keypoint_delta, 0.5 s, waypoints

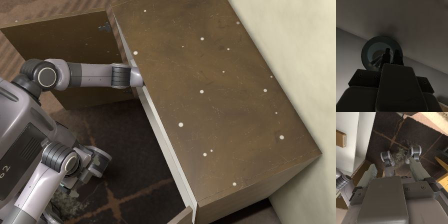R -293 984 218, 0 100 0, -51 0 -86, 94. L 174 1316 680, 61 71 36, 57 -9 -81, 14. Camera 1840, -5 92 39, 100 5 0

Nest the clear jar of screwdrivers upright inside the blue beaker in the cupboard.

R500500500 L469462476507487513507484513
